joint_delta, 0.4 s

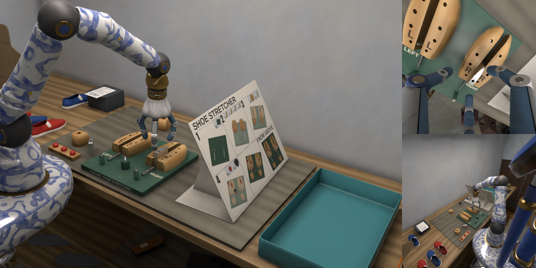R joints 66 25 44 109 -19 55 73, 423 -204 121, -1 4 -100, 7 -100 -4, 72, tips 0 -42 147, 40 23 147, -37 22 147. Torso joints 521. Base. Camera -500 -1003 754, 74 50 -45, 57 -82 3

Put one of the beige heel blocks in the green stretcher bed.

R564285610743656241394498t500500499i496498500m500500500
